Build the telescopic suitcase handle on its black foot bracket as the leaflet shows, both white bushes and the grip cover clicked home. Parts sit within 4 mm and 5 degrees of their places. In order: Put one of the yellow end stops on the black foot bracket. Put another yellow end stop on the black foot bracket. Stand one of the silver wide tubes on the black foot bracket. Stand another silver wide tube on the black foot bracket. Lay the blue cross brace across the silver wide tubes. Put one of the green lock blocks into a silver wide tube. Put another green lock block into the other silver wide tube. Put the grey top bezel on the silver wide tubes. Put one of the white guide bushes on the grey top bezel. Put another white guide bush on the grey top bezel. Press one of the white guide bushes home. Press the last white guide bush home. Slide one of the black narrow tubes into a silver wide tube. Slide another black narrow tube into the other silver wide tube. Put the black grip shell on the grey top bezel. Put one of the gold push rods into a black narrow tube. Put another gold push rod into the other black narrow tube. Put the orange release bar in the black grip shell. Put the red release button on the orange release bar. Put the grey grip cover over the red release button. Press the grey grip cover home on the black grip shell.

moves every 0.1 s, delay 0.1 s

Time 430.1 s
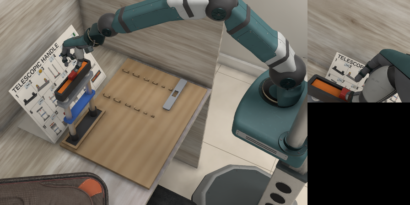C551 R431763504478594475416495553014t516526624i515567625m506543574e549685490

Rt499491502i499511502
Rt499477502i499525502
Rt500468499i500532498
Rt500470497i501527496
hold
Rt500491498
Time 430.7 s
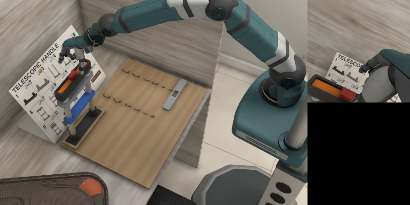C551 R431763504478594475416495553059t515497625i515598626m506543574e549685490

hold
hold
R506501502501499501500t500511502i500488502
R513503505502499501500
R524506509504498501500t500513501i500487501
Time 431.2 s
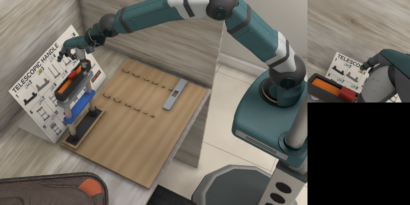C551 R432764504478594476415494553063t515493624i515599625m506543574e550684490

R534508512507496501500t500509497i500489492
R543511515509495501500t500509493i500489488
R548514517510495501500t500510487i501489483
R549519519509496500500t501510484i500497492
R546523518508497498500t500504491i500497494
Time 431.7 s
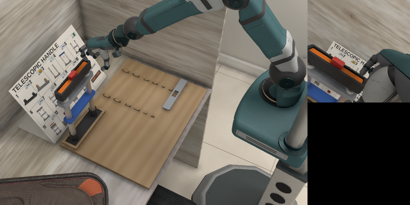C551 R452769512477596487412485545036t515511616i516579611m506543574e560675491

R542530518507498496500t500502497i499500500
R538535518505499495500t499502501i500497499m500500499
R535540519504500494500t500503497i500499498m500500501
R534541519503500493500t499501500i500498499m500500499
R534542519503500493500t500503500i500497499m500500497
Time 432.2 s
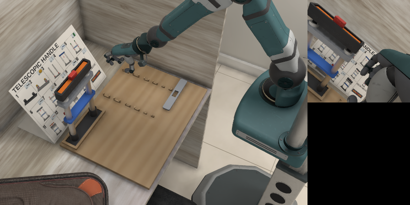C551 R472786521484599497410487542029t516516609i516577608m506543574e565673494

R534541519503500493500t500500499i500500499m500501500
R535541518503500494500i500501499m500500501
R535541518503501495500
R535541518503501496500
R536541518504501496500
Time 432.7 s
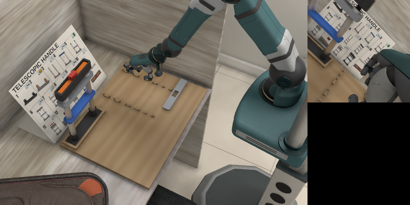C551 R490807529494600502409494542029t515516607i516577607m506543574e560678502

R537541518504501496500
R537540518504501496500
R537540518504501497500
R537540518504502497500
R537540518503502496500
